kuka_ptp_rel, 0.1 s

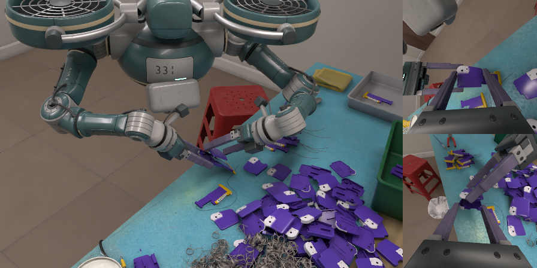R joints 61 24 -67 96 -81 68 -49, 283 72 76, -25 70 -67, 94 34 0, 54. L joints 52 46 -48 93 -65 99 -125, 267 116 90, -43 -62 -66, -33 79 -52, 64. Torso joints 427. Camera 1113 -92 779, -79 15 -59, 15 99 5

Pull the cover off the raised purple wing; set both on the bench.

R: GRIP(44.2)
L: PTP_REL {A1 0.02, A2 0.54, A3 0.29, A4 0.33, A5 0.41, A6 0.28, A7 0.07}
L: GRIP(54.5)
